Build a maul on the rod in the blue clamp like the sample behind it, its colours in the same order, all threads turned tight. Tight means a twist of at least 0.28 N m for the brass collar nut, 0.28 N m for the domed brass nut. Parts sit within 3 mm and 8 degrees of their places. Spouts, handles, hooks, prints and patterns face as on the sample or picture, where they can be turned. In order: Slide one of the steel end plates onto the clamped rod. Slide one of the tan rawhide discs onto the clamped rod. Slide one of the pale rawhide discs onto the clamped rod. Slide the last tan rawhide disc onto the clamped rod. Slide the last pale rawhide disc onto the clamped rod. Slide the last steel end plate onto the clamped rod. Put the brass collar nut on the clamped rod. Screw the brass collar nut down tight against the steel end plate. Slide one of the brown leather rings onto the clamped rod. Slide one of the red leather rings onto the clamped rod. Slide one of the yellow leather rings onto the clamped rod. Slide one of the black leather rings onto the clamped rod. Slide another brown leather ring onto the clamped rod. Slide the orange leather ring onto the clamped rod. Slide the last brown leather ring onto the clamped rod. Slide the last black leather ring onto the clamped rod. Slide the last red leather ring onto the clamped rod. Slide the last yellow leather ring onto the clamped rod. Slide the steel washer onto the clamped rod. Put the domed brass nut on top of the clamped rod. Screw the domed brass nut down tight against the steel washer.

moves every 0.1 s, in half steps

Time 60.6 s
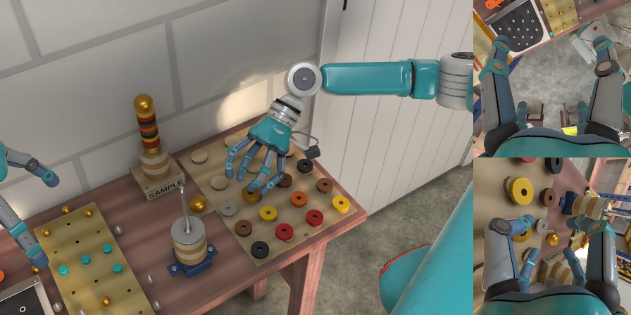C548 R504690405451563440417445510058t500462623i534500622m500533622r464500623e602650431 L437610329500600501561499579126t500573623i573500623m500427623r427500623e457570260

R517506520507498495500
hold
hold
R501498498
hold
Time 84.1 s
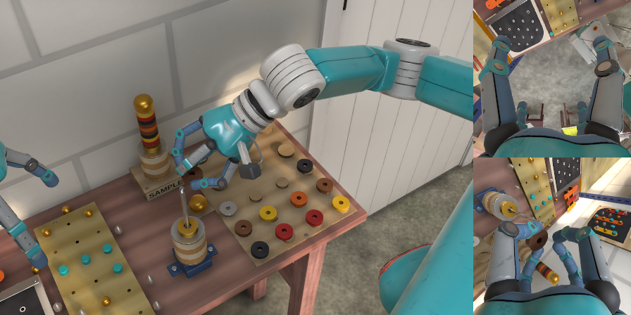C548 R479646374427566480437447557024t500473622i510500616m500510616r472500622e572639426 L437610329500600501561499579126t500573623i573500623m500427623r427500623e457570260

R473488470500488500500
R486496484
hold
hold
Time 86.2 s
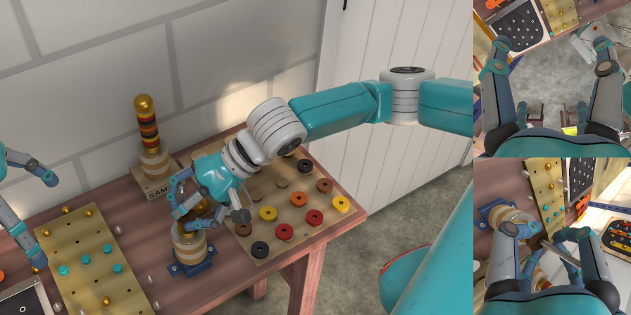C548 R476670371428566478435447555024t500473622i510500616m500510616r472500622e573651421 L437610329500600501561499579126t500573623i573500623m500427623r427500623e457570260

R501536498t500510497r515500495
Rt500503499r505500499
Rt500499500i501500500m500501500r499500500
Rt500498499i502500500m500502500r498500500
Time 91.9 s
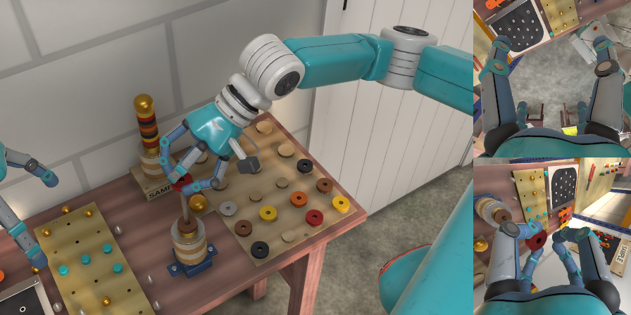C548 R476646371433566466426447541023t500473623i509500616m500510616r472500623e569634426 L437610329500600501561499579126t500573623i573500623m500427623r427500623e457570260

hold
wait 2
R500502500
R499508497
R499514497
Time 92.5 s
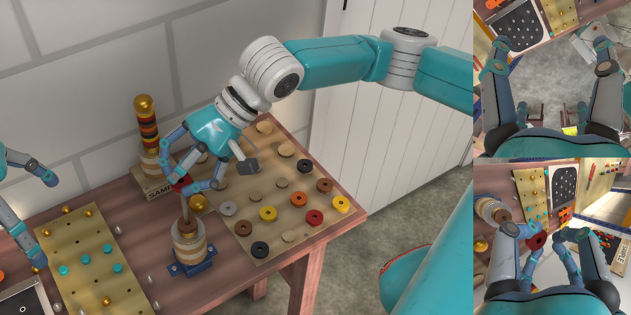C548 R476647371433566466426447542023t500473623i509500616m500510616r472500623e569635426 L437610329500600501561499579126t500573623i573500623m500427623r427500623e457570260

R501514498
R503506499
R504500497500500500500
hold
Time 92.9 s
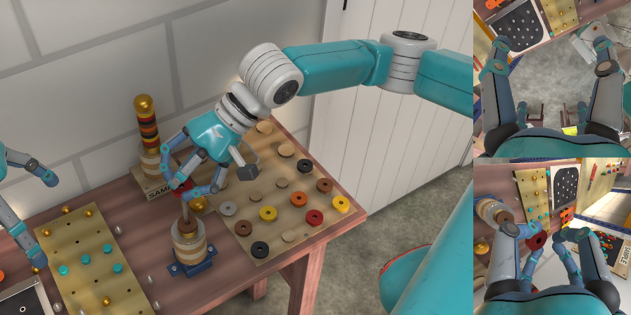C548 R476649371433566466426447542023t500473623i509500616m500510616r472500623e570636426 L437610329500600501561499579126t500573623i573500623m500427623r427500623e457570260

hold
R500512500
R501528498
R501550498
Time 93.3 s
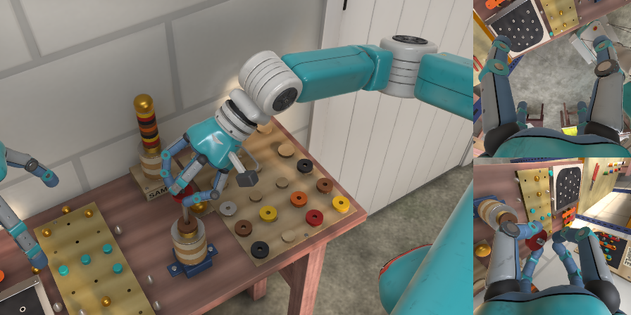C548 R476653371433566466426447542023t500473623i509500616m500510616r472500623e570638426 L437610329500600501561499579126t500573623i573500623m500427623r427500623e457570260

R503564499
R503568499
R503560499
R501548498
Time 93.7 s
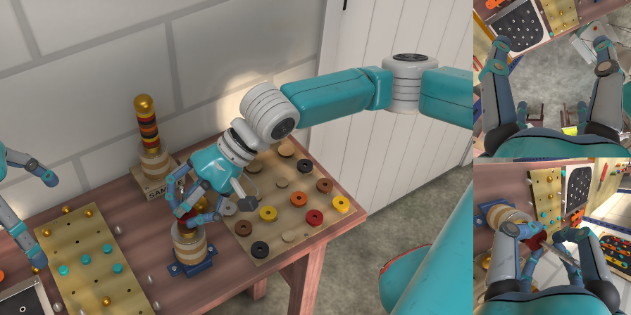C548 R476667371433566466426447542023t500473623i509500616m500510616r472500623e573646424 L437610329500600501561499579126t500573623i573500623m500427623r427500623e457570260

R500532500t500510496r516501494e506512496
Rt500503499r506500499
Rt500499500i501500500m500501500r499500500
Rt500498500i502500500m500502500r498500500
Rt500498500i504500501m500504501r497500500
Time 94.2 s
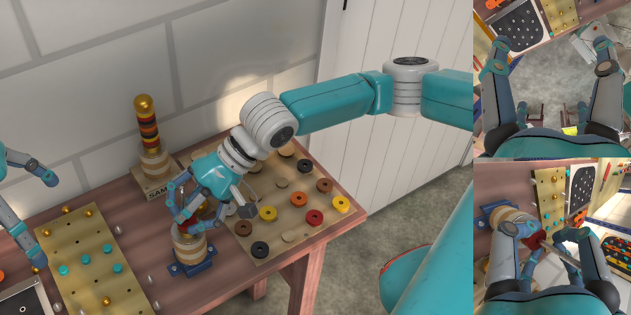C548 R476670371433566466426447542026t500471623i510500616m500510616r470500623e574647423 L437610329500600501561499579126t500573623i573500623m500427623r427500623e457570260

Rt500497500i505500501m500505501r496500500
Rt500489500i520500505m500520505r488500500
Rt500488500i522500505m500522505
Rt500494500i520500505m500520505r495500500
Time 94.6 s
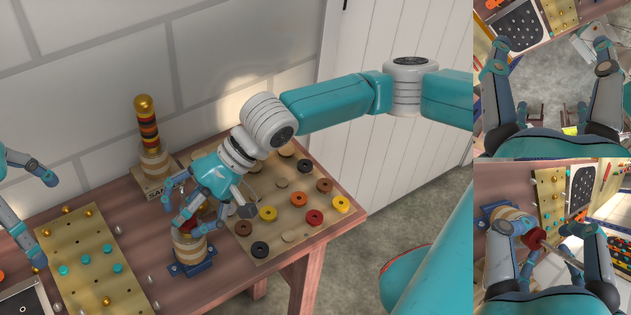C548 R476671371433566466426447542050t500461623i525500621m500525621r461500623e574647423 L437610329500600501561499579126t500573623i573500623m500427623r427500623e457570260

Rt500501500i512500502m500512502r501500500
R512502504t500502500i507500501m500507501r502500500
R525508513
R544518525
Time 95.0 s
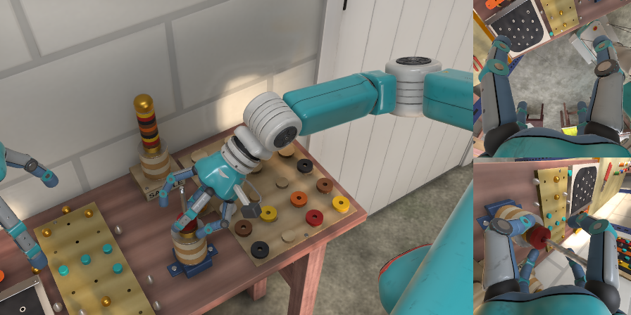C548 R478672372433566466426447542062t500461623i537500623m500537623r461500623e577648424 L437610329500600501561499579126t500573623i573500623m500427623r427500623e457570260

R561528538
R574534544500508500500
R578538545500520500500
R581540544500526500500
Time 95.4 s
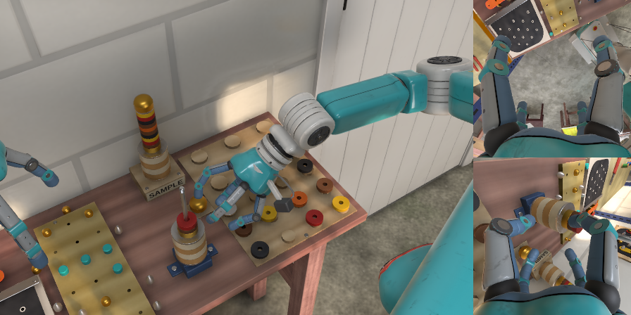C548 R492679381431566470429447547063t500461623i538500623m500538623r461500623e594652429 L437610329500600501561499579126t500573623i573500623m500427623r427500623e457570260

R580540545500528500500
R577538546500528500500
R572534544500526500500
R561528534500522500500
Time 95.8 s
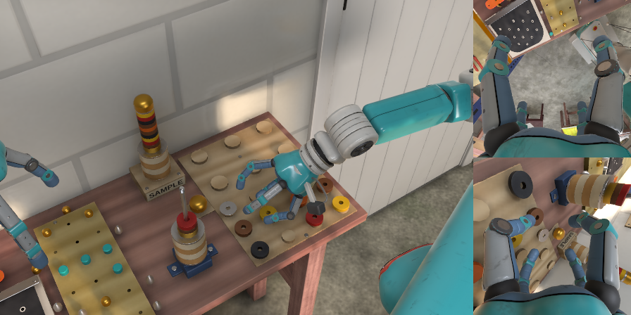C548 R509688392426566485440447561063t500461623i538500623m500538623r461500623e615657428 L437610329500600501561499579126t500573623i573500623m500427623r427500623e457570260

R544520525500516500500
R524510515500510500500
R509502505
hold
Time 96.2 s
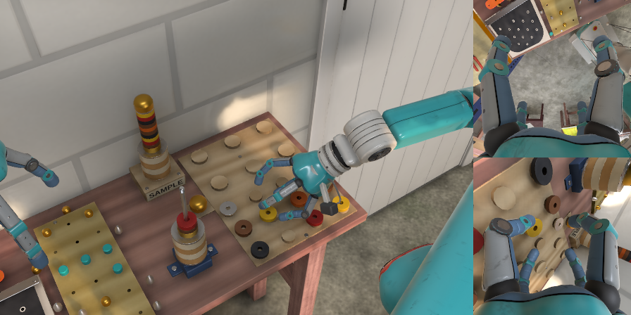C548 R515691395425566491446447565063t500461623i538500623m500538623r461500623e622658426 L437610329500600501561499579126t500573623i573500623m500427623r427500623e457570260

R501498498
hold
R492506498
R479516496
R475522496
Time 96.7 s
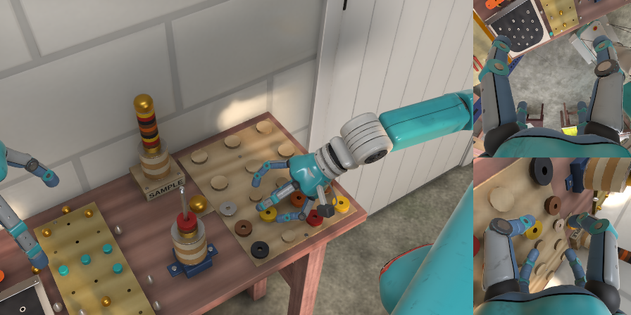C548 R513693395425566491446447565063t500461623i538500623m500538623r461500623e620660425 L437610329500600501561499579126t500573623i573500623m500427623r427500623e457570260

R479524496t500502500i499500500m500499500r502500500
R492518498t500510500i490500500m500490500r510500500
R504512500t500512500i488500500m500489500r512500500
R507506499t500511500i489500500m500489500r512500500
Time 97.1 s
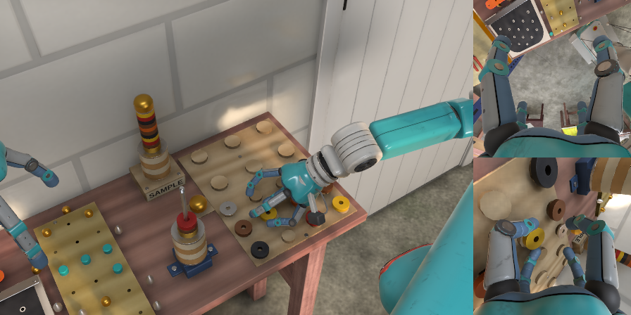C548 R510697395425566491445447565049t500469623i531500623m500531623r468500623e619662424 L437610329500600501561499579126t500573623i573500623m500427623r427500623e457570260

Rt500503499i495500499m500495499r506500499
Rt500507497i491500497m500491497r511500496
Rt500512495i485500494m500485494r518500493
Rt500513495i485500494m500485494r519500492
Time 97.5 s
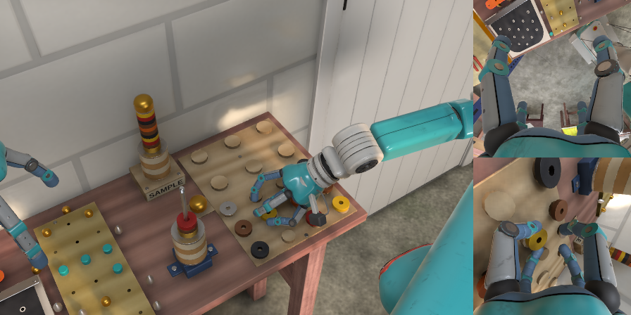C548 R510697395425566491445447565038t500472623i523500621m500523621r472500623e619662424 L437610329500600501561499579126t500573623i573500623m500427623r427500623e457570260

R499486497t500515495i488500495m500488495r520500492
R496468495500498500500t500514495i494500498m500494498e488484514
R487446491500494500500i498500499e476472521
R479430485500490500500e462466526
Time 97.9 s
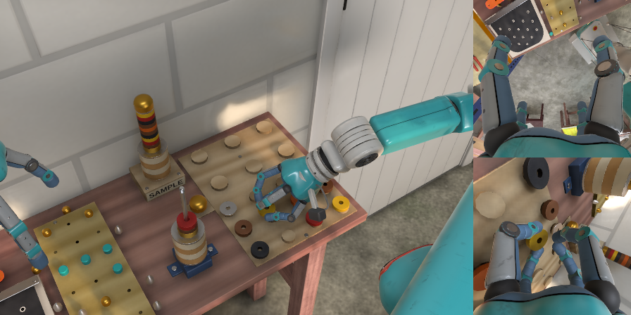C548 R509692394426566489444448564023t500473623i509500616m500510616r472500623e616659426 L437610329500600501561499579126t500573623i573500623m500427623r427500623e457570260

R469418477500486500500
R462414474500484500500
R456412471500484500500
R456414468500486500500
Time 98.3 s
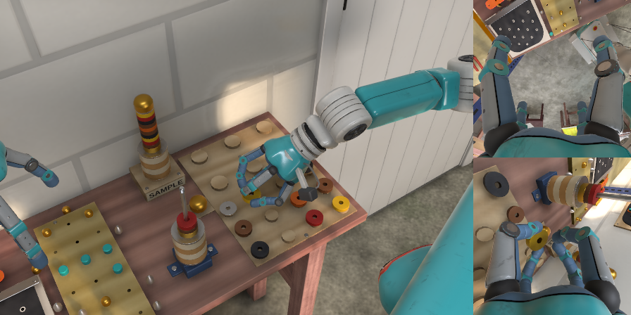C548 R501674388427566481437448558022t500473623i509500616m500509616r472500623e604651431 L437610329500600501561499579126t500573623i573500623m500427623r427500623e457570260

R452416466500486500500
R450418466500484500500
R448420465500484500500
R447422464500484500500
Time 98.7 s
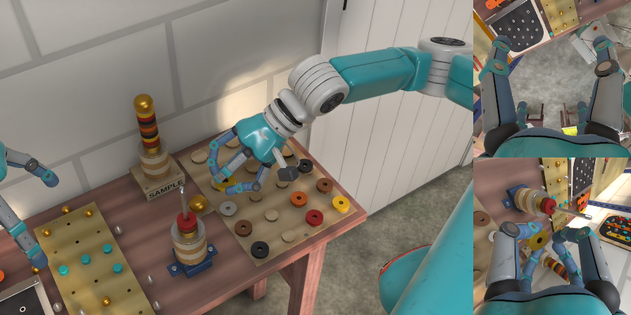C548 R491657381430566473431448550022t500473623i509500616m500509616r472500623e587642432 L437610329500600501561499579126t500573623i573500623m500427623r427500623e457570260

R446432461500486500500
R444440460501486503500
R452462466501490503500
R464484475500494500500
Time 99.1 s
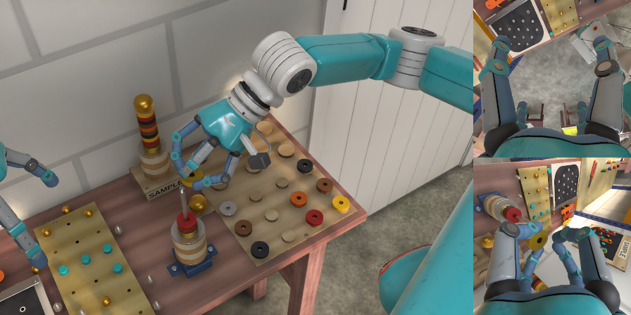C548 R479646373433566467427447543022t500473623i509500616m500509616r472500623e572635428 L437610329500600501561499579126t500573623i573500623m500427623r427500623e457570260

R480496483
hold
R501498498
hold
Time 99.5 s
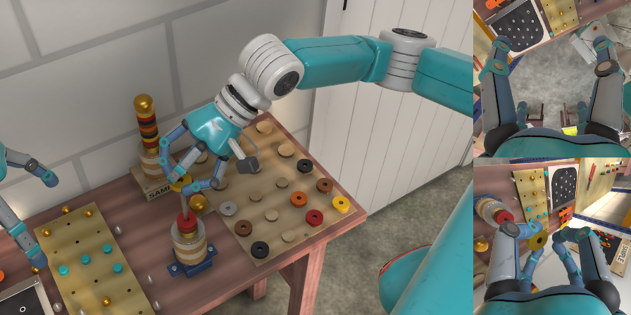C548 R476645371433566466426447542022t500473623i509500616m500509616r472500623e569635426 L437610329500600501561499579126t500573623i573500623m500427623r427500623e457570260

hold
hold
R501502498
R501508498
R501514498
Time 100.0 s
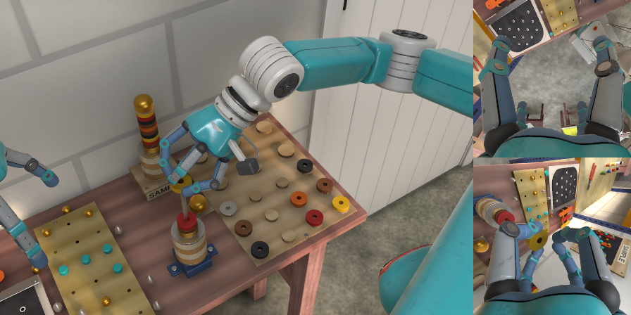C548 R476647371433566466426447542022t500473623i509500616m500509616r472500623e569636426 L437610329500600501561499579126t500573623i573500623m500427623r427500623e457570260

R503514499
R503508499
hold
hold
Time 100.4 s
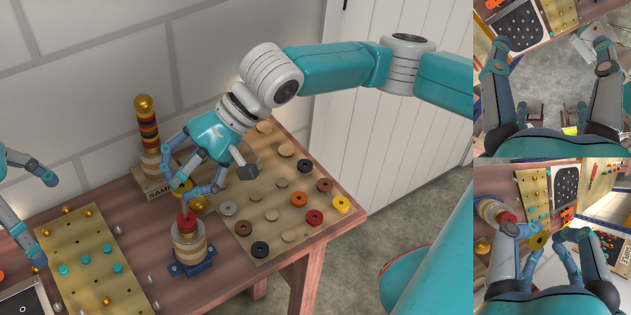C548 R476649371433566466426447542022t500473623i509500616m500509616r472500623e570637426 L437610329500600501561499579126t500573623i573500623m500427623r427500623e457570260

R501510498
R501528498
R501546498
R503556499e515528497
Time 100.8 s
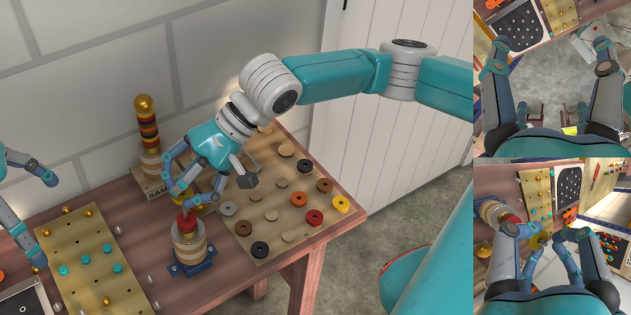C548 R476653371433566466426447542022t500473623i509500616m500509616r472500623e571640425 L437610329500600501561499579126t500573623i573500623m500427623r427500623e457570260

R503560499
R503554499
R501542498
R501528498t500510497r515499495
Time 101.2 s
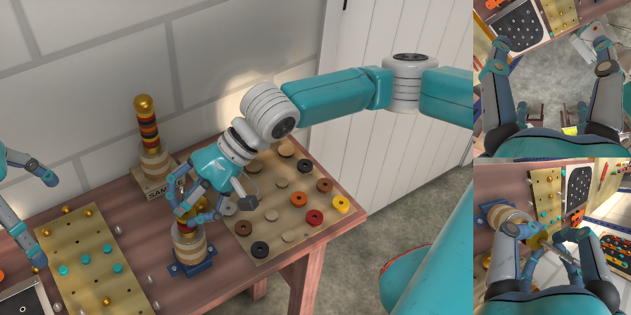C548 R476667371433566466426447542022t500473623i509500616m500509616r472500623e574646424 L437610329500600501561499579126t500573623i573500623m500427623r427500623e457570260

R501512498t500504499r505500499
R503500499t500499500i501500500m500501500r499500500
Rt500498499i502500500m500502500r498500500
Rt500497500i504500501m500504501r497500500
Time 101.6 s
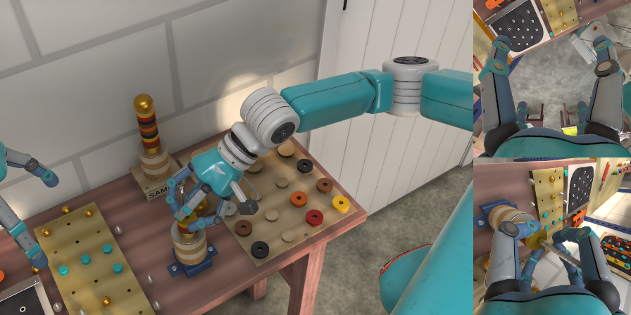C548 R476668371433566466426447542026t500471623i510500616m500510616r471500623e574647423 L437610329500600501561499579126t500573623i573500623m500427623r427500623e457570260

Rt500497500i505500501m500505501r496500500
Rt500489500i520500505m500520505r488500500
Rt500489500i522500506m500522506r487500500
Rt500495500i520500505m500520505r494500500
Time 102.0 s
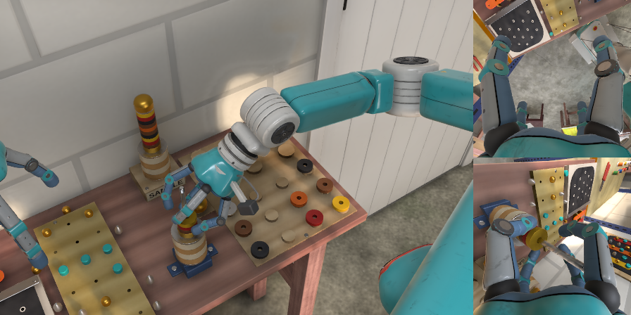C548 R476669371433566466426447542050t500462623i525500620m500525621r461500623e574647423 L437610329500600501561499579126t500573623i573500623m500427623r427500623e457570260

Rm500512502r499500500
Ri507500501m500507501r502500500
R512496504503500495500
R522496509505502489500
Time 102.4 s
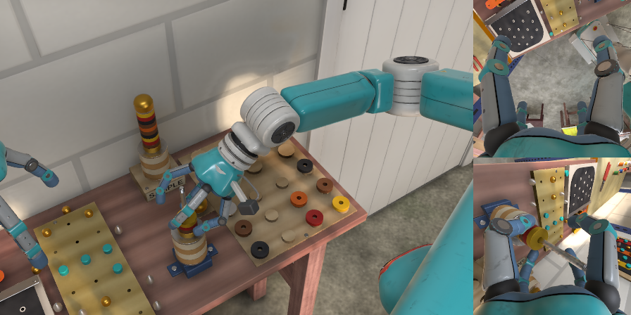C548 R477668371434567466425448542062t500461623i537500623m500537623r460500623e574647424 L437610329500600501561499579126t500573623i573500623m500427623r427500623e457570260

R536498514509502482500
R548504516511502474500m500501500
R555510515513502471500
R557516511514504469500t500504500i496500500m500496500r504500500
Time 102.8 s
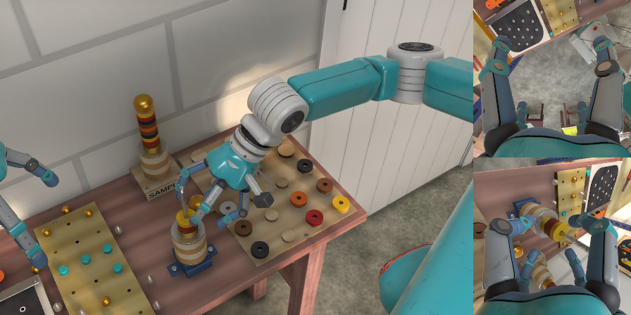C548 R486670375446580473418458539063t500461623i538500623m500538623r461500623e575642427 L437610329500600501561499579126t500573623i573500623m500427623r427500623e457570260

R554524505514504469500t500505500m500495500r510500500
R549534500514504469500t500505500i495500500m500495500r505500500
R545542496514502469500t500505500i495500500m500495500r505500500
R541544494514502469500t500505500i495500500m500495500r504500500
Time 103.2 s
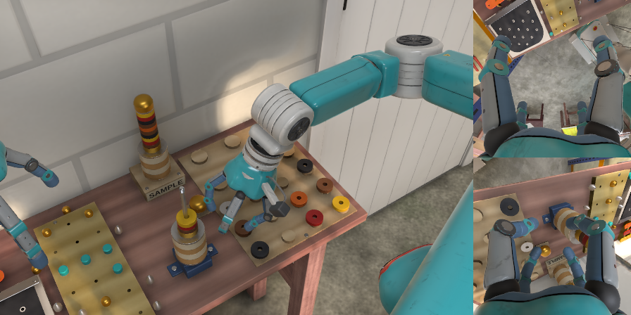C548 R497678375466592483411474538052t500467623i533500623m500533623r467500623e574639427 L437610329500600501561499579126t500573623i573500623m500427623r427500623e457570260

R537548494515504470500t500501500i498500500m500498500r502500500
R532550494515504470500t500506499i492500498m500491498r509500498
R530548495513502471500t500503499i497500499m500496499r504500499
R526544498512502472500t500508498i490500497m500489497r510500497
